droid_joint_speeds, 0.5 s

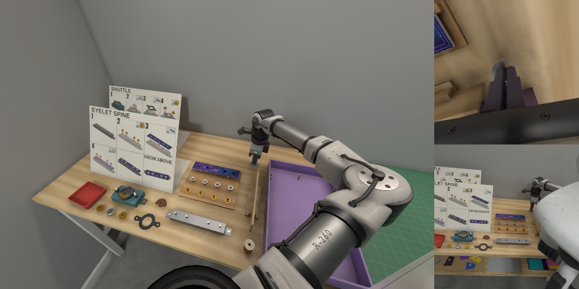R joints 83 99 -99 89 -81 81 -43, 675 -359 51, 0 -1 -100, 74 -67 1, 4. Torso joints 591. Base. Camera 250 -28 591, 71 -25 -65, -33 -94 0

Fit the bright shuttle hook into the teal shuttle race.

[0.07, 0.10, 0.18, 0.62, 0.05, 0.07, -0.59, 1.00, 0.000, 0.000, 0.000, 0.000]
